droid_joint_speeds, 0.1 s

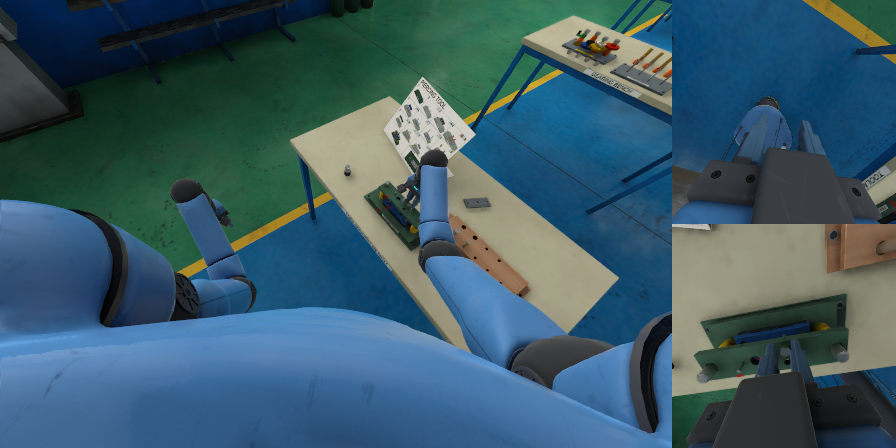R joints -1 34 63 0 -97 48, 635 -207 131, 1 0 -100, -73 -68 -1, 20. L joints 40 10 102 0 -112 19, 394 478 144, 0 0 -100, 85 -52 0, 44. Torso joints 828. Base. Camera 94 10 875, 46 8 -88, 16 -99 0

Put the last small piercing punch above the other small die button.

[0.06, 0.02, 0.32, -0.01, -0.43, -0.06, 0.67, -0.01, 0.00, 0.00, 0.00, 0.00, 0.00, 0.53, 0.000, 0.000, 0.000, 0.00]
